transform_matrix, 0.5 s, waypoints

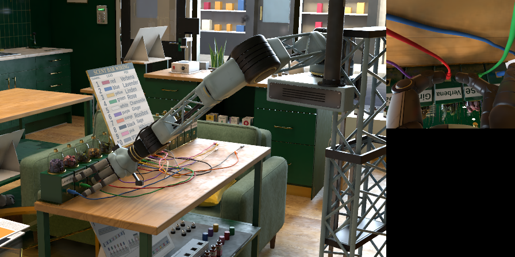R 576 667 915, 70 33 -63, -34 93 12, 19, tips 0 -22 158, 30 125 157, 0 20 160, -30 123 158. Base. Camera -1015 1937 1569, 65 -73 -22, -74 -67 2
matrix: -0.626 -0.340 0.702 0.576 -0.133 0.933 0.334 0.667 -0.768 0.116 -0.629 0.915; gripper: 0.019; thumb: 0.000 -0.022 0.158; index: 0.030 0.125 0.157; middle: 0.000 0.020 0.160; ring: -0.030 0.123 0.158
base: 0.000 0.000 0.000

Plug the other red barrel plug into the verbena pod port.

matrix: -0.611 -0.338 0.716 0.577 -0.131 0.935 0.330 0.666 -0.781 0.108 -0.616 0.914; gripper: 0.018; ring: -0.030 0.126 0.155
